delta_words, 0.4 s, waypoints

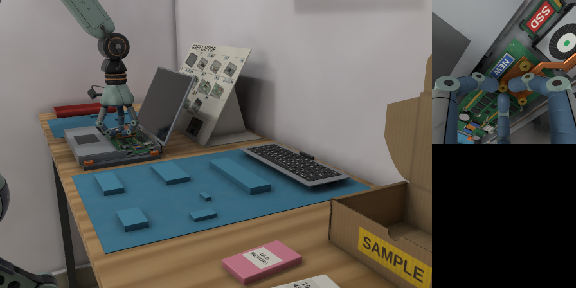R -284 318 1193, -1 100 0, 82 1 58, 17, tips 0 -17 131, 14 8 132, -15 8 133. Base. Camera 345, 0 28 96, 100 2 0

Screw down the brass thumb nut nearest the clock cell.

R left 1 up 32 near 1 open 1t500500500i501501500m500500500 B500500500
